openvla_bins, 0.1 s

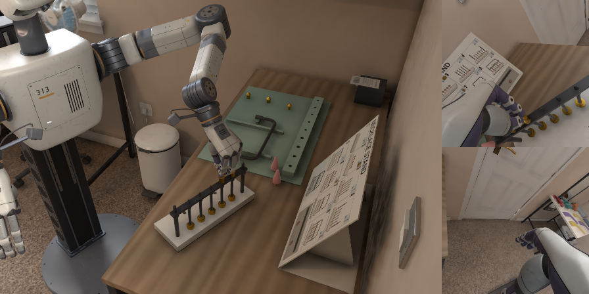R -432 174 838, 0 78 62, 39 57 -72, 96, tips 15 -12 123, 21 106 124, 4 106 125, -13 107 122, -28 104 102. L 3 65 1093, 0 78 63, -67 -46 58, 0, tips 15 -41 125, 24 -52 126, 7 -52 126, -10 -40 66, -21 -39 60. Base. Camera 897, -1 -78 -62

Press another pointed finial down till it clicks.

128 128 128 128 128 128 255 128 128 128 128 128 128 128 128 128 128 128 128 128 128 128 128 130 129 128 128 128 0 128 127 128 128 128 128 128 128 128 128 128 127 128 128 127 128 128 128
